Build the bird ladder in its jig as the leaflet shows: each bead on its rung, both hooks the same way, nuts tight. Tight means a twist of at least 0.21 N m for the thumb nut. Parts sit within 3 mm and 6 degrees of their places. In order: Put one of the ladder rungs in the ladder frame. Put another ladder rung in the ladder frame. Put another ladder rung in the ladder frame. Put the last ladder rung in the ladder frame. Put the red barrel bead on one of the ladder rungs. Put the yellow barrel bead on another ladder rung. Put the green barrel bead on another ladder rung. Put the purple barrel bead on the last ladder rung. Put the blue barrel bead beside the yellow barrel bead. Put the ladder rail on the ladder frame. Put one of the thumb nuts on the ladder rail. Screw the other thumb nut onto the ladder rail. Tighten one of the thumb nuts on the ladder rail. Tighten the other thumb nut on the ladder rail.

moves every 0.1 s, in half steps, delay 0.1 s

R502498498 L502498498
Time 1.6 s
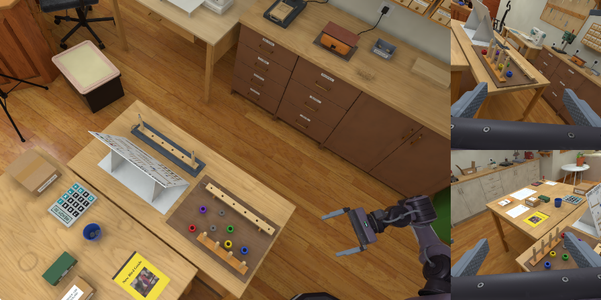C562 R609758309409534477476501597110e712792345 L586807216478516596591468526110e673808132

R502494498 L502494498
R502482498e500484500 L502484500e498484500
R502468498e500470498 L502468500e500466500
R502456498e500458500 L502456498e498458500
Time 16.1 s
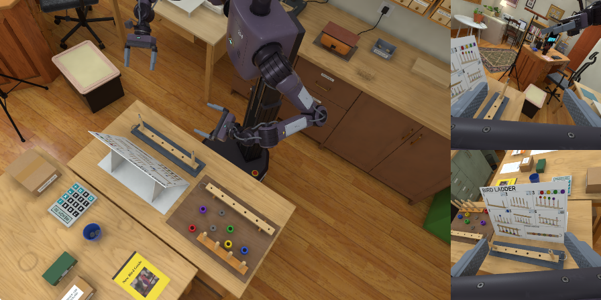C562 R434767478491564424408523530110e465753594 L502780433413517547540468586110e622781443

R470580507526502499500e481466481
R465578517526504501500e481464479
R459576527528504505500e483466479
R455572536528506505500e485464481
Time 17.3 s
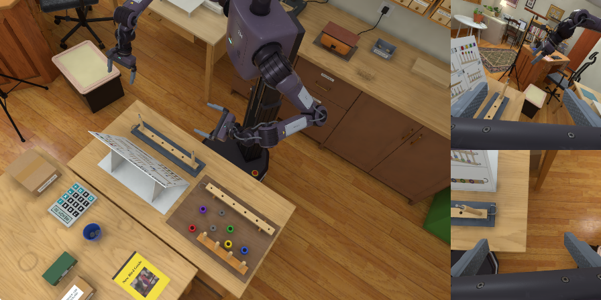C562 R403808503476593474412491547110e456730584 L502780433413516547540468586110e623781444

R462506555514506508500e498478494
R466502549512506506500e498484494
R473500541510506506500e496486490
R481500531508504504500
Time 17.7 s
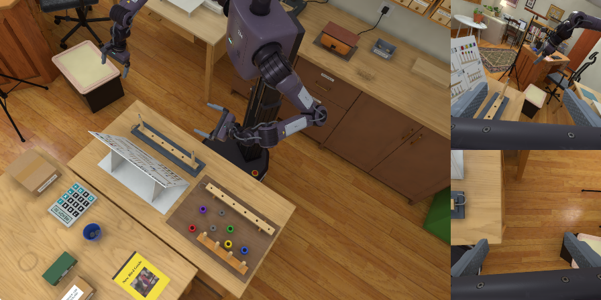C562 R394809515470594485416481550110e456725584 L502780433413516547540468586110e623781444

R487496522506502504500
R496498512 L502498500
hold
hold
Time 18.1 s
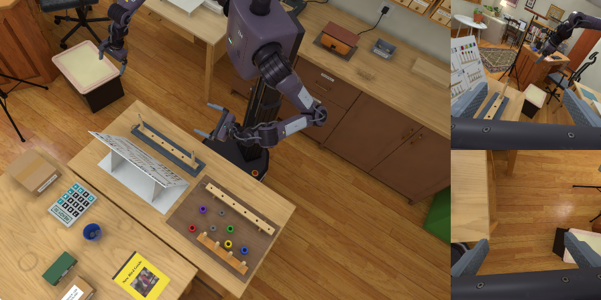C562 R390810520467594490417476551110e456724584 L502780433413516547540468586110e623781444

hold
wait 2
R504496500
hold
hold
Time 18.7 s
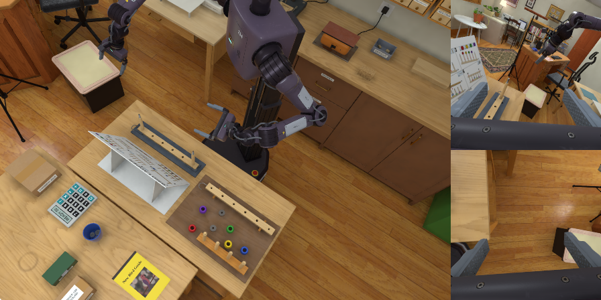C562 R391809519467594490417476551110e456724584 L502780433413516547540468586110e623781443

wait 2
L500498504
L496498506502502500500
L490498510504504498500
L481498515506508498500
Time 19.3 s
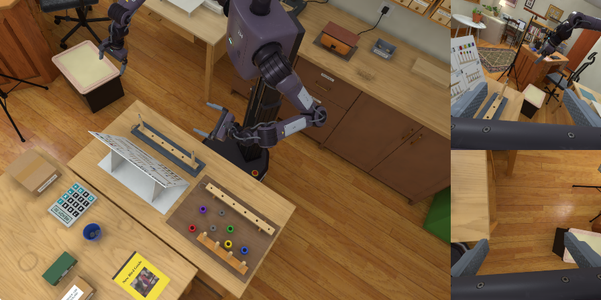C562 R391809520467594490417476551110e456724584 L501780434414516548541467585110e622781443

L477498521508510496500
L473500523508510494500
L469500527508512494500
L467500533508514492500
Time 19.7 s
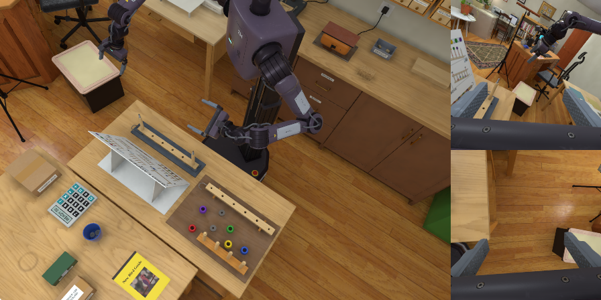C562 R390809519467594490417476551110e456724584 L494780438418516555546460579110e617783436

L467502537508514488500
L467506537506514486500
L467512537505516482500
L469516537501516478500
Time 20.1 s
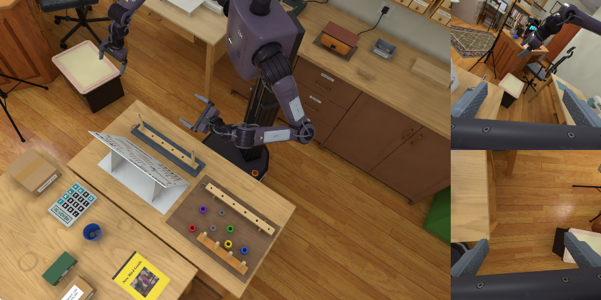C562 R390809520467594490417476551110e456724584 L485782447428521566551450570110e605786422

L471522531499514476500e438488434
L473530523495510474500e440478432
L477536515491508470500e440470432
L482542501487504468500e442462434
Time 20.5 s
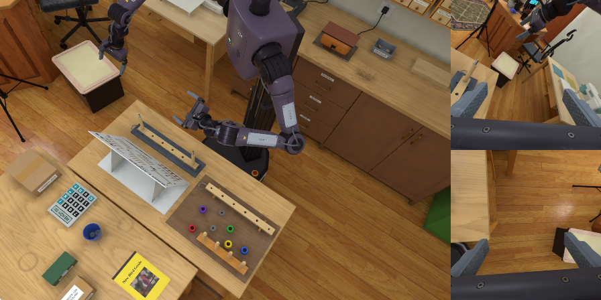C562 R390810519467594490417476551110e456724584 L479787452439534571547443567110e595783411

L486548486483498465500e446452436
L491554468481494463500e452446440
L494554448477488463500e458440447
L499554426475482465500e466434451
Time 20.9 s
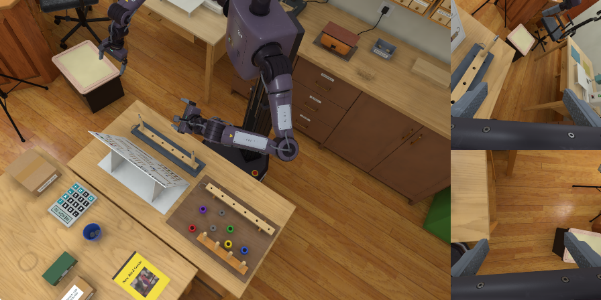C562 R390809520467594490417476551110e456724584 L475800446451561562526442577110e582770394

L505550406473476465500e475432457
L512544388471470467500e483432463
L518536375471464471500e491432470
L527528363473460473500e499434476
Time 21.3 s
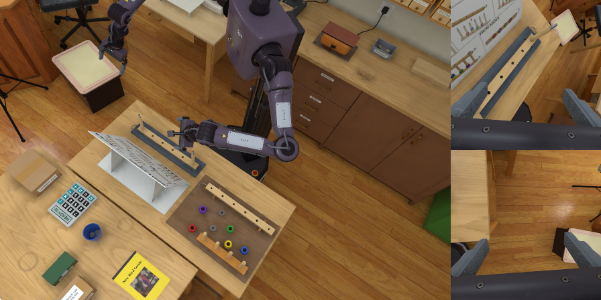C562 R390809519467594490417476551110e456724584 L476810425458581541498455589110e580758388

L535518357475456475500e505438482
L543508353475454479500e510444488
L553502356475454481500e514450492
L561496360478454485500e518456497
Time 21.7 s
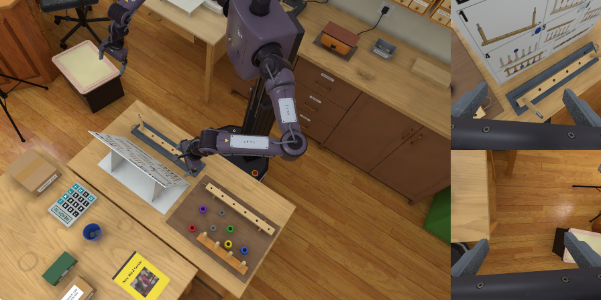C562 R390809519467594490417476551110e456724584 L486813389466594507457478588110e584740383

L567490368480454487500e524462499
L570486380482454489500e524472503
L572484394484458493500e524478505
L571486408486460494500e524482503
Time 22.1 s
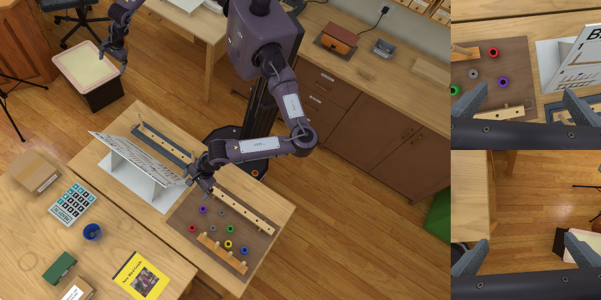C562 R391809519467594490417476551110e456724584 L501811362475596485428492569110e591732384

L569486420488464496500
L562488434490468496500
L556490448492474498500
L547492462494478498500
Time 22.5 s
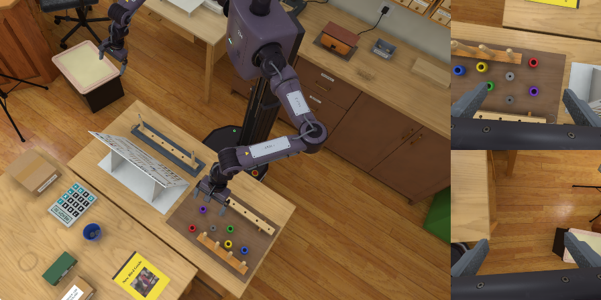C562 R391809519467594490417476551110e456724584 L513809347482595473414499552110e595729385

L539494471496482498500
L525494483496488500500e502504500
L514496492
hold
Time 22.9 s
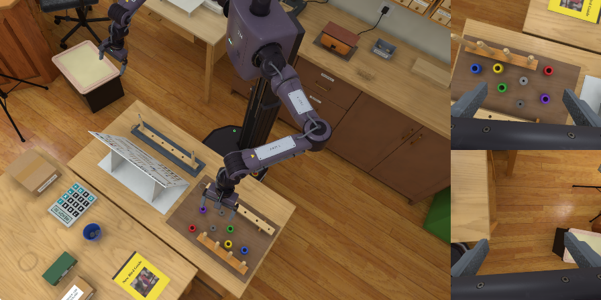C562 R391810519467594490417476551110e456724584 L520808341486594469409500542110e598727387

L502496502
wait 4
L502496504
L502496506
hold
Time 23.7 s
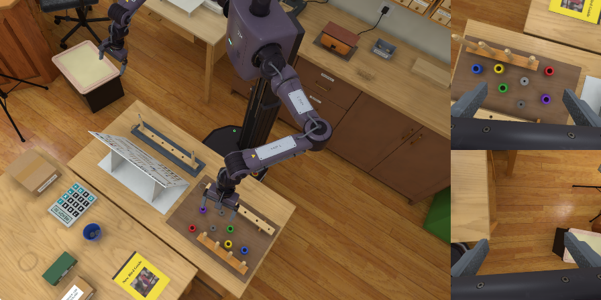C562 R391809519467594490417476551110e456724584 L520808341486594469409500542110e599727387

hold
L502498502500500500460
L498504496500500500460
L490512488500500500460
L479522473
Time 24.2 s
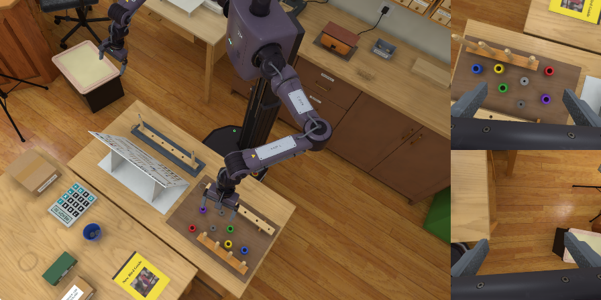C562 R391809519467594490417476551110e456724584 L520808341486594469409500542110e599727387

L471530461498500500460
L471534461498500502460
L475530465500500502470
L485518477
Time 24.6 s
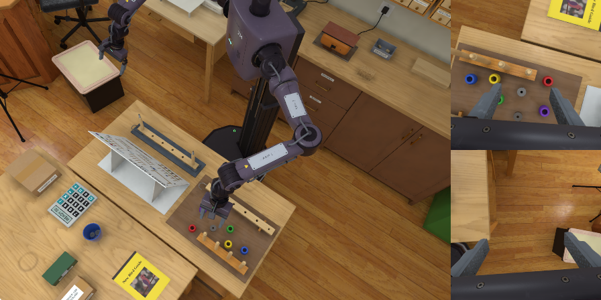C562 R390809519467594490417476551110e456724584 L514815333486594469409500542070e591733384

L492506490
hold
hold
hold
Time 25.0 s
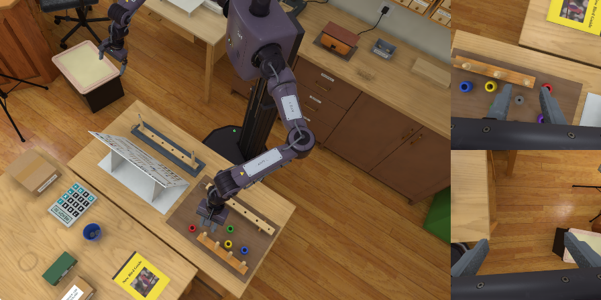C562 R391809519467594490417476551110e456724584 L512818329486594469409500542040e587735383

L500498502
L500500502
L500508502
L500518500
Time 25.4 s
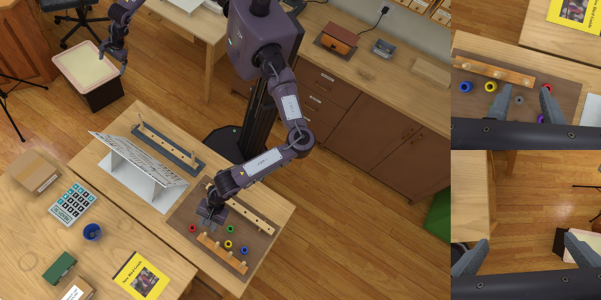C562 R390809519467594490417476551110e456724584 L512818329486594469409500542040e587736383

L496536496
L494556492
L494570490
L494574490
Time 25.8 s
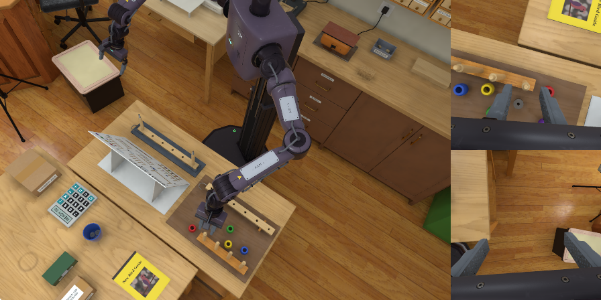C562 R391809519467594490417476551110e456724584 L511826327486594469409500542040e584739383

L496568496
L500556502
L502538504
L502522504
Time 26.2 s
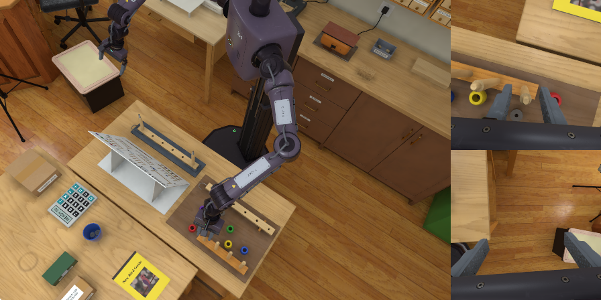C562 R390809519467594490417476551110e456724584 L510843326486594469409500542040e578746383

hold
L502500502
hold
L500498504498500500460
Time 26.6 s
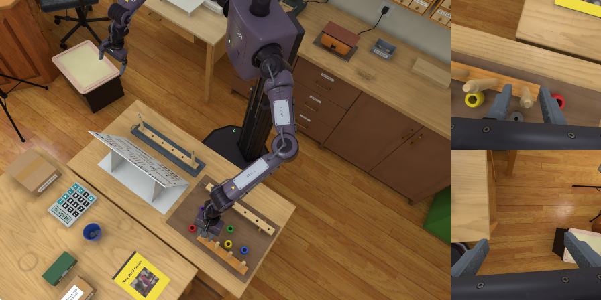C562 R391809519467594490417476551110e456724584 L510845326486594469409500542040e578747384

hold
hold
hold
hold
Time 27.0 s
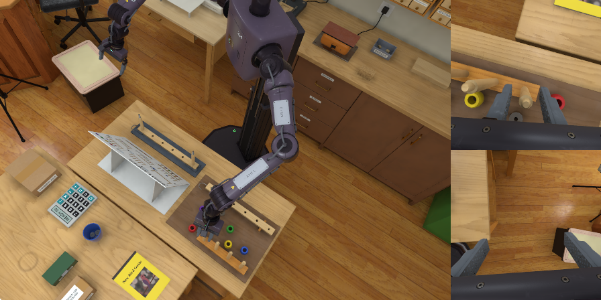C562 R391809519467594490417476551110e456724584 L510845326486594468409500542032e578747384

hold
hold
hold
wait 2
L502484502
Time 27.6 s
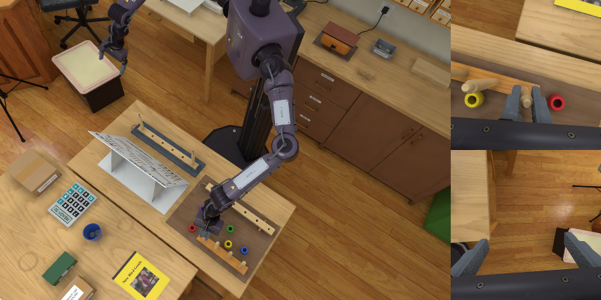C562 R391809519467594490417476551110e456724584 L510845326486594468409500542015e578747384

L502466502
L502444502
L502428506
L501416516500502500500
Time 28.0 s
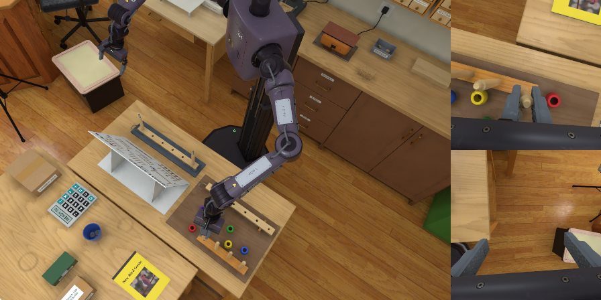C562 R391809519467594490417476551110e456724584 L510837326485594468409500542015e580744383

L497414528500506500500
L494438560502514500500
L491468590502520500500
L490490606500524500500
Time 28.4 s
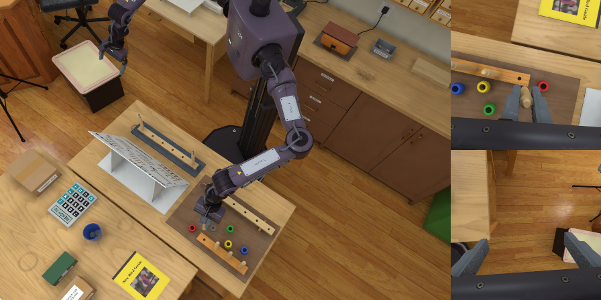C562 R391809519467594490417476551110e456724584 L509822335483594470413500548015e586737383

L488498612500526500500
L488502612500524500500
L490502610502524500500
L488502610502524500500
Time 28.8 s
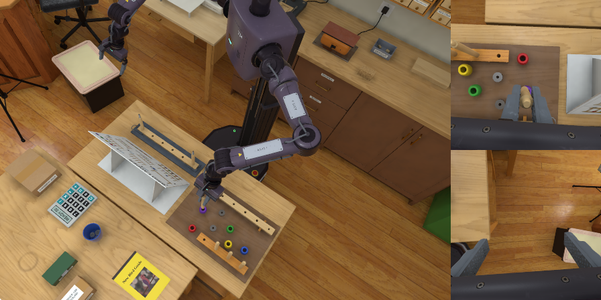C562 R391809519467594490417476551110e456724584 L506822359478594473423500564015e592733384

L488502610500524500500
L488502610500524500500
L490502610500524500500
L490502608500526500500
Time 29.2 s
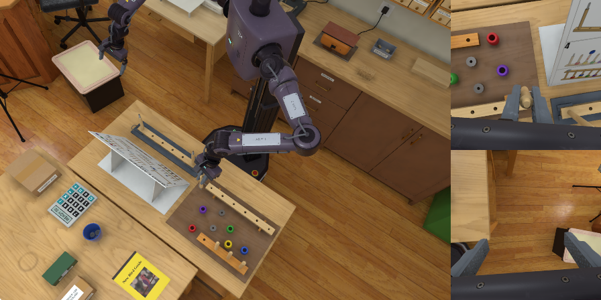C562 R391809519467594490417476551110e456724584 L503822382473594477436500577015e592733384

L490502610502526500500
L488502610502524500500e460528493
L488502610500524500500
L488500608500524500500
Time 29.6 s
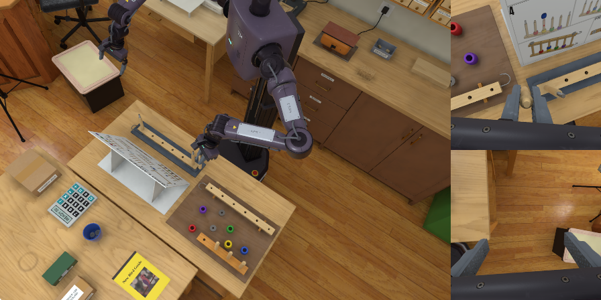C562 R391809519467594490417476551110e456724584 L500823406469594483452500588015e587738383

L490504608500524498500
L482506603500524500500
L473512589500520500500
L456522547500512500500
